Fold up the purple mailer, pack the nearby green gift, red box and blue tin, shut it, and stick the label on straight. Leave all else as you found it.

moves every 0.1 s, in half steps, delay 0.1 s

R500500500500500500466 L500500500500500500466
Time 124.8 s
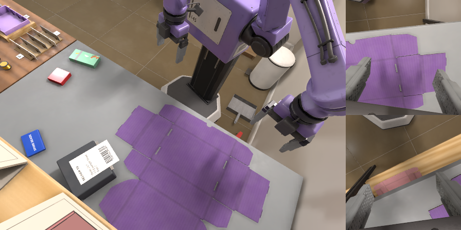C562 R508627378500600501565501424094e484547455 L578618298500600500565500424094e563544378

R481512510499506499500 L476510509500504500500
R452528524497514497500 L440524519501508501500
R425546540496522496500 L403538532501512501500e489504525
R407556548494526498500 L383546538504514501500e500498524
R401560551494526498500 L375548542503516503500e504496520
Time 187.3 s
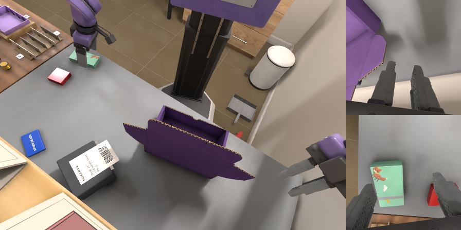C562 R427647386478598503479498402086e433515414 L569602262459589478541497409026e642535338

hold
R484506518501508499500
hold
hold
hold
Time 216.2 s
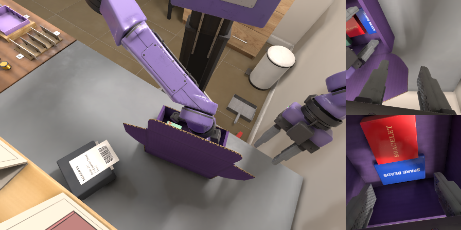C562 R542646295535593486537500593089e467561357 L567613287471591470570499429045e639518346

R501418501 L492554627510450495500e386414530
R500452503 L495554626510450495500e373424529
L494554625510448495500e374442525
L495552618508450497500e390464515
L495538587507464498500e427482507
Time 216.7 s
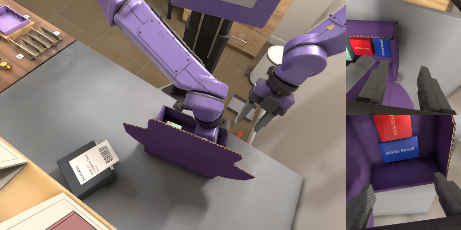C562 R542633295535593486537500593089e465555358 L565623311484593467590500456045e616504351

L499522552
hold
hold
L500500500500498500500
L500500500
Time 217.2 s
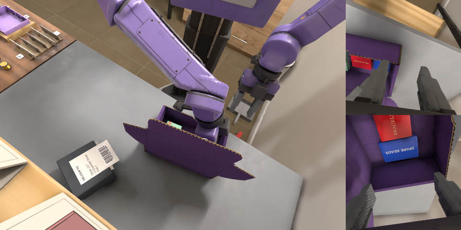C562 R542633295535593486537500593089e465555358 L565627320489594468594500467045e612503352

hold
hold
L500500500
hold
B500500507
B500500520
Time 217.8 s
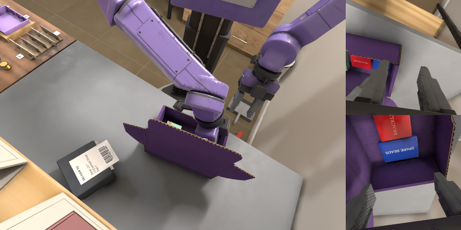C562 R542633295535593487537500593089e465555358 L565627319489594468595500468045e612503352

B500500536
L504500501 B500500550
R506500500 B500500561
L504500501 B500500571
B500500577
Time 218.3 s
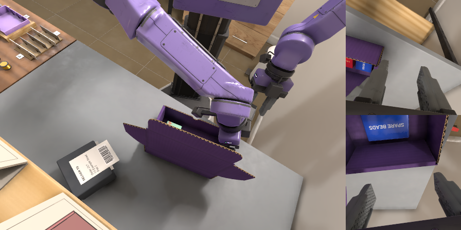C562 R562633295537593492522500597089e479555343 L581627322494594466598500482045e624503363

R501500501 L501500501 B500500581
B500500581
B500500578
B500500572
R500498500 B500500563
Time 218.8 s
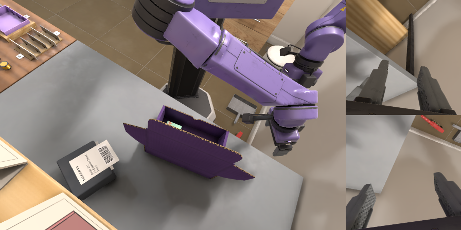C562 R599633303537593502495500600089e505555327 L609627334503594466600500509045e639503385

B500500552
R499498499 B500500538
L497498497 B500500524
R496500499 B498500510
R494500498 B487500502
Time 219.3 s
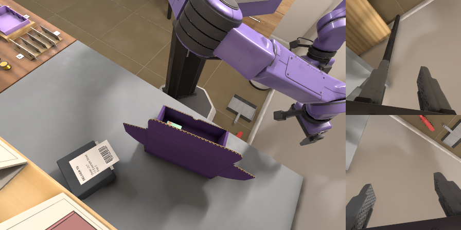C562 R617633311536593507481500598089e518555322 L622627343508594467597500524045e644503396

L496500499 B472500499
B461500499
B461500500
B471500500
B486500498
